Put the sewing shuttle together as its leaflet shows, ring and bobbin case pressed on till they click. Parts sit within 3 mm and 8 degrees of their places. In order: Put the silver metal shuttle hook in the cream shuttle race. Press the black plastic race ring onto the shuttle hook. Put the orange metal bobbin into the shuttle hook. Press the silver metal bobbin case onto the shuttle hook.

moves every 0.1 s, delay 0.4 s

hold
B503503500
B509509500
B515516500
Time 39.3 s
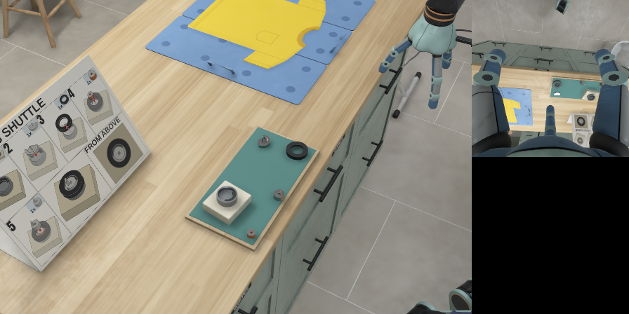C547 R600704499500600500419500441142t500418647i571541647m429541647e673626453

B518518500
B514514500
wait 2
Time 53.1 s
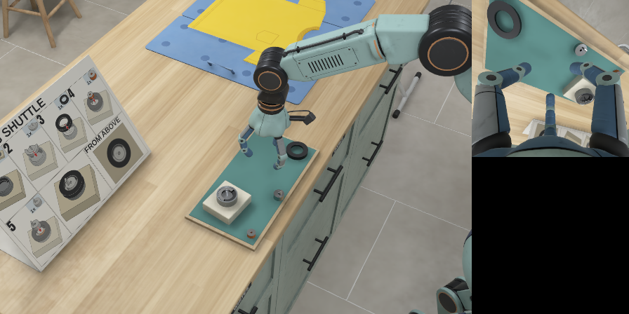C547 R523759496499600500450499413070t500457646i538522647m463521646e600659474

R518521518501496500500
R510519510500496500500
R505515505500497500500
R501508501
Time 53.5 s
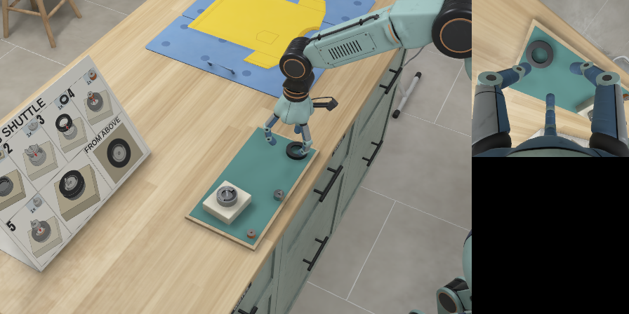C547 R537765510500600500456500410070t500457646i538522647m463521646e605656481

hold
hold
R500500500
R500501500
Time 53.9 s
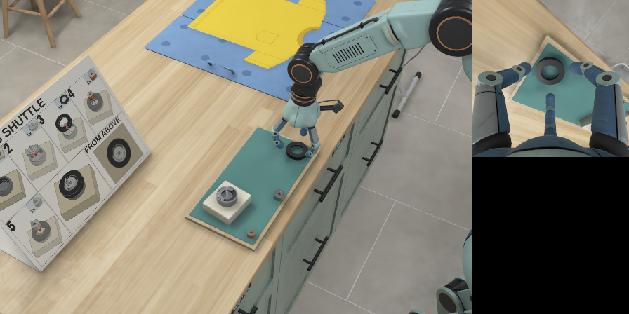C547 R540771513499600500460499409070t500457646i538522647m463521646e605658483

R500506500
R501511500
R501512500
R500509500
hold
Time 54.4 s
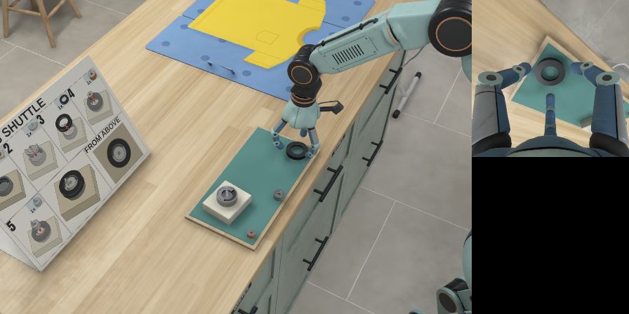C547 R540772512499600500459500409070t500457646i538522647m463521646e605658483

hold
hold
Rt500505500i496498500m504498500
hold
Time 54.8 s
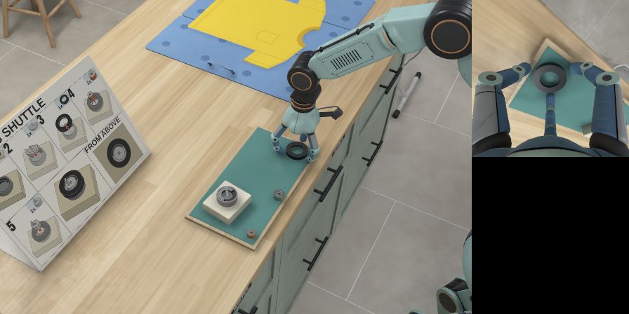C547 R540776512500600500459500409070t500457646i538522647m463521646e603660484

Ri496497500m504498500
Rt500505500i496497500m504498500
Rt500505500i496497500m504498500
Ri496498500m504498500
Rt500505500i496498500m504497500
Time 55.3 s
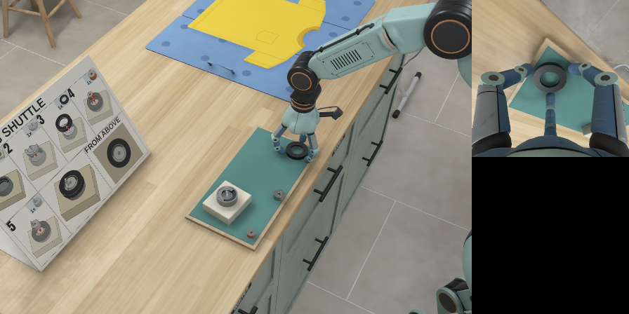C547 R540776512500600500459500409062t500462646i534520647m466520646e603660484

Rt500499500i496498500m499500500
Rt500507498i491495497m509495497
Rt500522491i473485487m527484487
Rt500535482i460477473m542476473
Rt500538479i457475468m545474468
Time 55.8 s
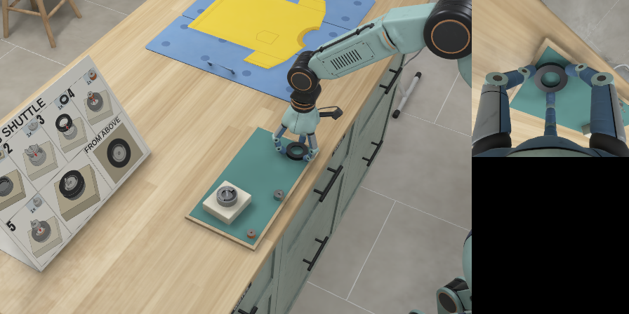C547 R540776512499600500459500409054t500466647i530517647m469518647e603660484

Rt500537480i458476469
Rt500536481i458476470m543472469
hold
hold
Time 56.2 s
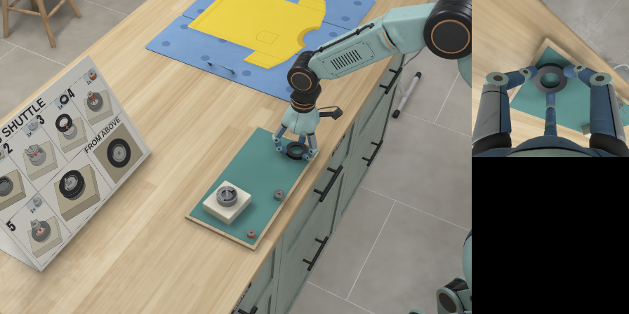C547 R540776512499600500459500409049t500469645i528516645m471518646e603660484

R498489499
R495478495
R487470487
R478468478
R470472471
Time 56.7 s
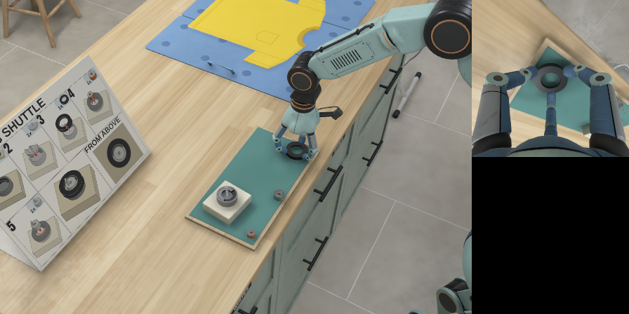C547 R540774512500600500459500409049t500469645i528516645m472519645e604659483

R465478467
R463485465
R462490464m542471468
R461495463
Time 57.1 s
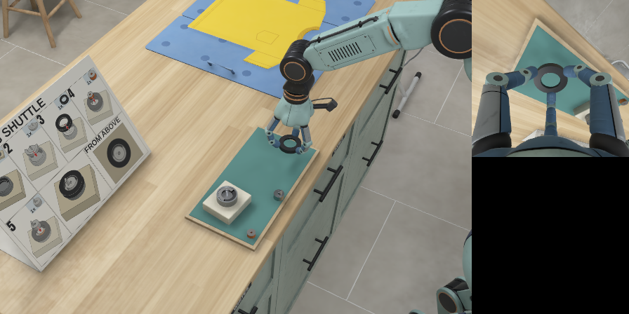C547 R531761504499600500459500409049t500469645i528516645m472519646e603657478

R461498463
R462503463
R464507465
R469511470
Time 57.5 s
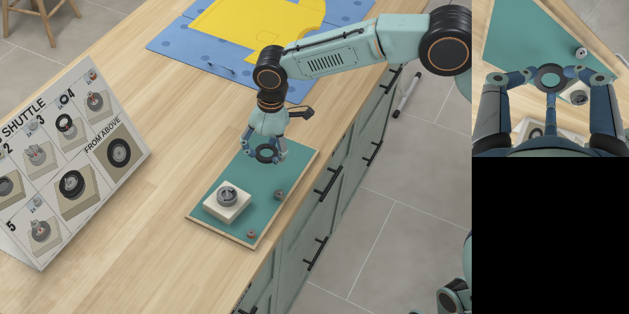C547 R515756488500600500459500409049t500469645i528516645m471518645e595663470

R477513478
R485514486
R492513493
R497508498
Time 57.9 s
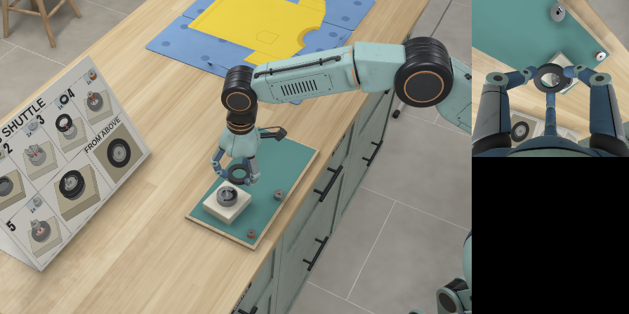C547 R500759473500600500459500409049t500469645i527516645m471518645e584676463

hold
hold
hold
hold
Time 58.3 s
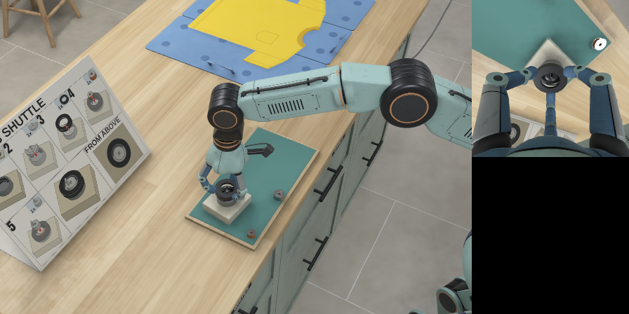C547 R495764469500600500459500409049t500469645i527516645m471518645e581683461

R500501499
R500502498
R500504498i458477470m542471468
R500505499
R500505500
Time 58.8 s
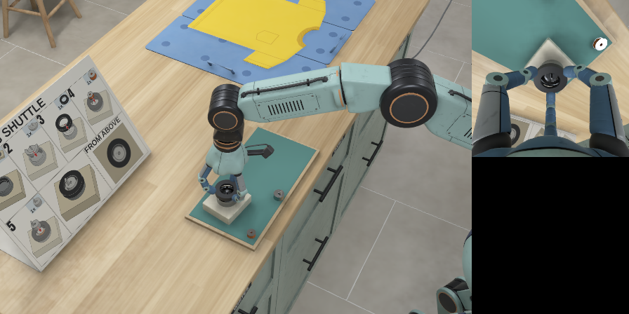C547 R496764469499600500459500409049t500469645i527516645m471518645e581683461

R500506501
R500508501
R500512500
R500515500
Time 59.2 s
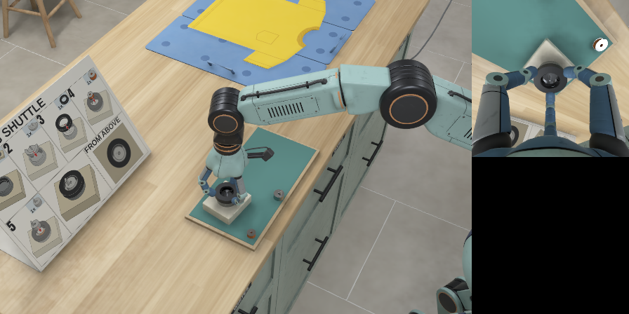C547 R496766468499600500459500409049t500469645i527517645m470517646e580683461

R500518500i459475470m544475469
hold
hold
R499511500
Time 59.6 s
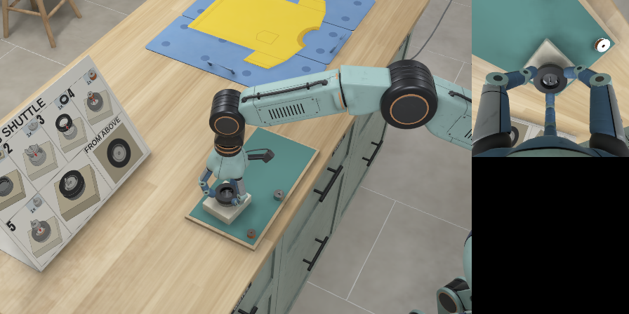C547 R496767468498600500459499409048t500469645i526517645m470517645e580683461

R500506500
R500502500
R500498500
hold
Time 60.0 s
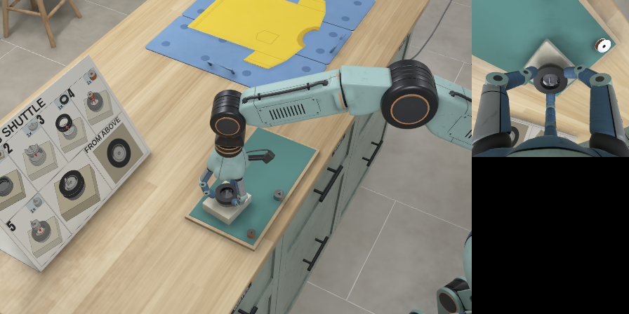C547 R496767468498600500459500409048t500469645i526517645m470518645e580683461

hold
Rt500528487i467480480m536479480
R500499500t500510497i487492496m514492496
Rt500499500i501500500m499500500
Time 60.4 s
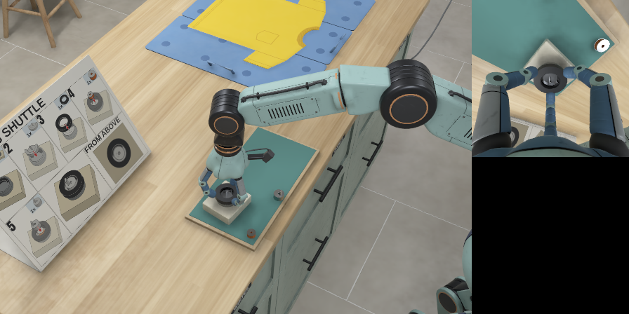C547 R496767468499600500459500409048t500469645i527517645m471518645e581683461

R500499500t500497500i502501500m498501500
Rt500496500i503502500m496502500
Rt500491500i508504500m494504500
Rt500492501i508504500m494503500
Rm497502500
Ri503501501
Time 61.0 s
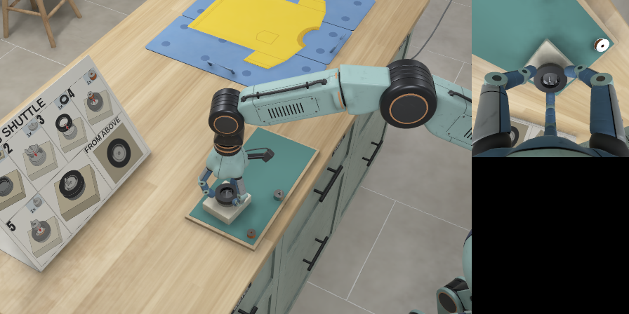C547 R496766468499600500459500409054t500466645i529518646m468519646e580683461

hold
hold
R501489498t500511500i490494500m510494500
R504479494
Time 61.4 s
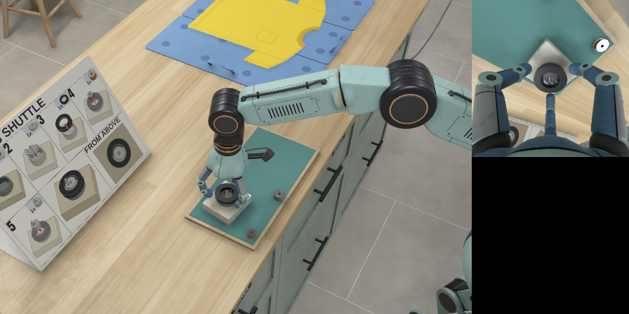C547 R496766468499600500459500409070t500457646i537522646m463522646e580683461

R512477482t500512500i489494499m510494500
R520484469t500512500i489494499m510494500
R523500462t500504499i495497498m504497499
R523517463t500515494i480488491m520488491
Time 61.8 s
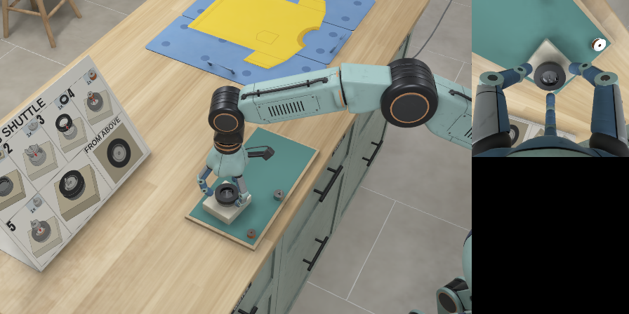C547 R496762467499600500459500409055t500465646i531518647m469518646e582680460

R518526470t500501500i498499500m502498500
R512526479t500514495i485491493m516491493
R507522489t500496504i506503505m494503505
R504517495t500506498i492495497m508495497
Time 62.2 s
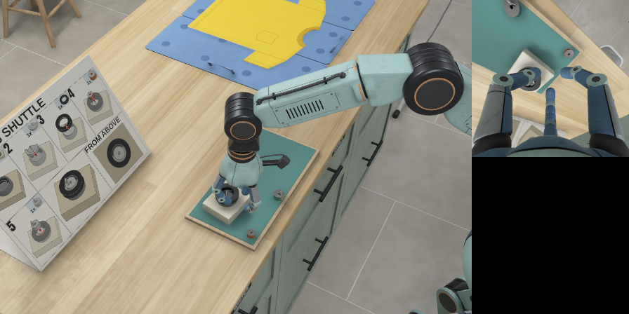C547 R506761453499600500459500409032t500476645i520512644m479512645e588668454

R501509499t500493504i508505505m492505505
hold
hold
hold
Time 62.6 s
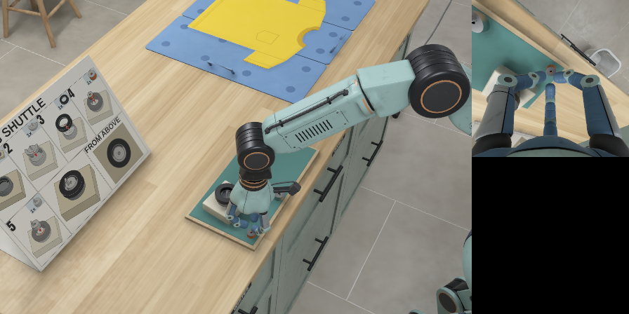C547 R510771447499600500459500409019t500481645i514508644m486508644e587668452

Rt500499500
hold
hold
hold
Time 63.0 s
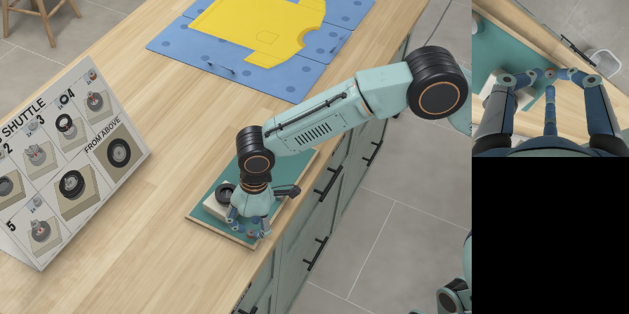C547 R510772447499600500459500409029t500477647i519511646m481511647e587669452

hold
R500505500
R500510500
R500511500
R500508500
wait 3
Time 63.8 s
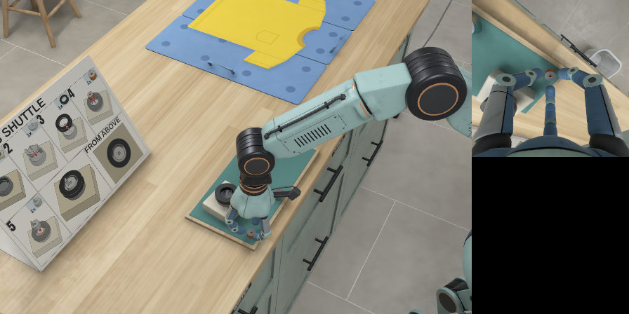C547 R510774447499600500459500409030t500476647i520512647m480512647e586670452

Rt500506500i496497500m505497500
hold
Ri496497500m505497500
Rt500506500i495497500m505497500
Rt500505500i495498500m505497500
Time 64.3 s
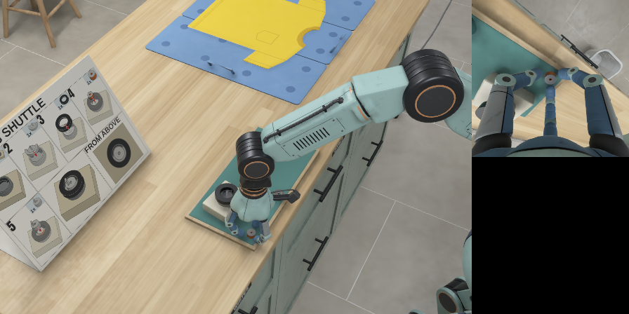C547 R510776447499600500459500409030t500477647i520512647m480512647e586671452

Rt500503500i495498500m505497500
Rt500503498i496498497m505497497
R500501500t500506496i492495495m508495494
hold
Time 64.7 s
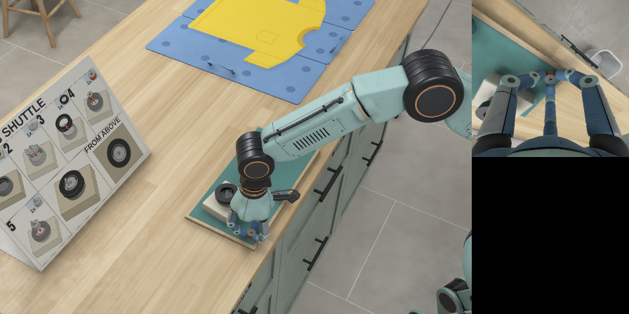C547 R510776447499600500459500409018t500484647i515509647m486508647e586671452

Ri493496496m507496496
Rt500505498
hold
hold
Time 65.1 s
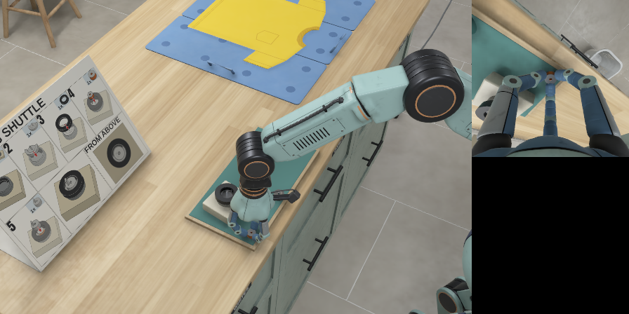C547 R510776447499600500459500409015t500484647i514508646m487508647e586671452

R499489501
R498477504
R493467511
R487464521
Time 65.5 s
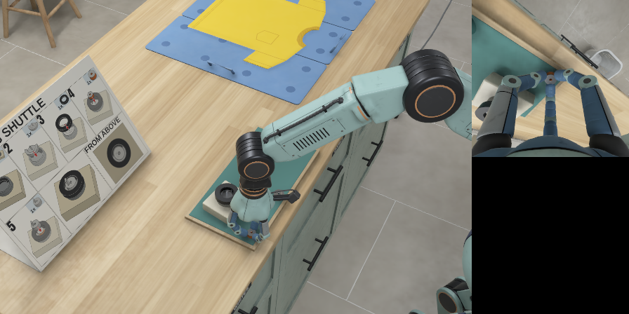C547 R510776447499600500459500409015t500484646i514508646m487508646e586671452

R481471530
R477481536
R478493534
R482503529
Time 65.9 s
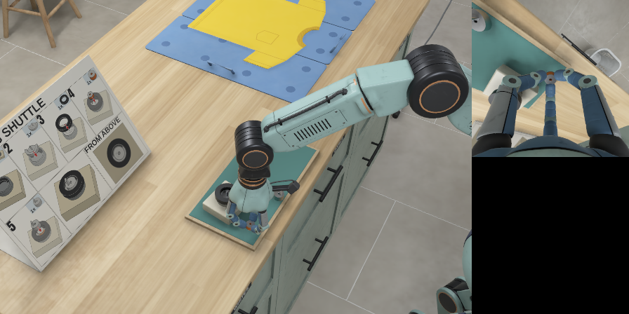C547 R507765450499600500459500409015t500484646i514508646m487508646e588668454

R488509519
R493510510
R497506504
hold
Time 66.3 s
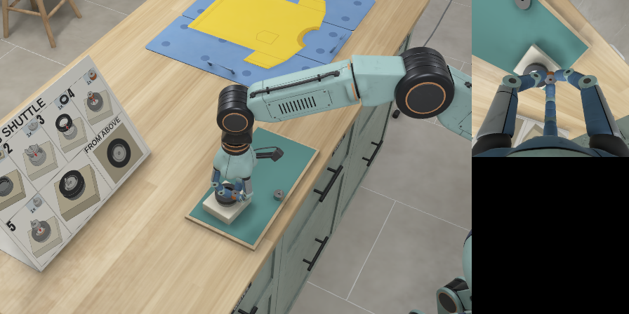C547 R498758464500600500459500409015t500484646i514508646m487508646e582678460

hold
R500500500
hold
R499501500
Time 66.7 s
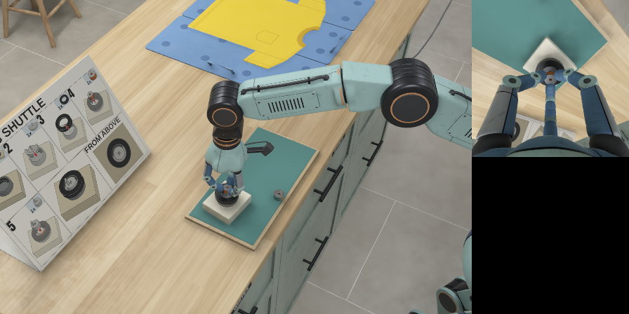C547 R495762468500600500459500409015t500484646i514508646m487508646e581682461

hold
R499502500
R500503500i493497497m506495497
R500504500
R500504501
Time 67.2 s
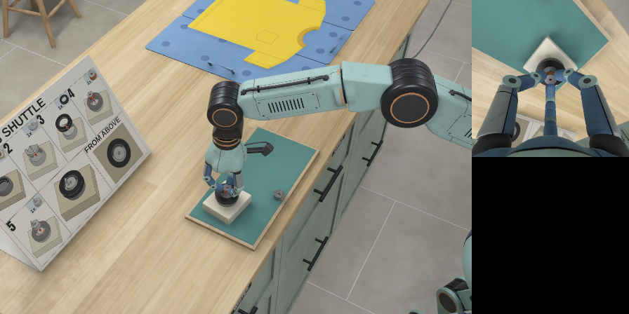C547 R495762468500600500459500409015t500484646i514508646m487508646e581683461

R500503501
hold
hold
Rt500503499i497498499m503498499
